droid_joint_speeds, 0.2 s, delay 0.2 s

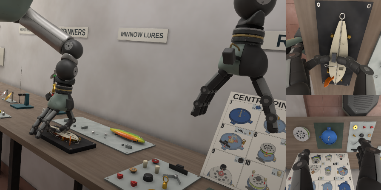R joints -16 107 3 122 -70 7 36, 374 -454 239, 0 0 -100, 0 100 0, 126, tips 0 -75 145, 23 74 147, 0 74 147, -23 74 147. L joints 74 33 -110 103 -67 -16 -28, 413 157 29, -6 1 -100, 99 -11 -7, 14, tips 0 17 127, 23 -84 142, 0 -15 130, -23 -84 142. Torso joints 818. Base. Camera -149 -572 324, 83 55 -13, 56 -82 13

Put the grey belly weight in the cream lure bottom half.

[0.01, 0.00, -0.01, 0.00, 0.00, 0.00, 0.00, 0.00, 0.000, 0.000, 0.000, 0.000, 0.000, 0.000, 0.000, 0.000, 0.000, 0.000, 0.000, 0.000, 0.04, 0.02, 0.03, 0.07, -0.06, 0.02, 0.05, 0.80, 0.000, 0.000, 0.000, 0.000, -0.022, -0.018, 0.000, 0.000, 0.000, 0.000, -0.014, -0.015, 0.000, 0.000, 0.000, 0.00]
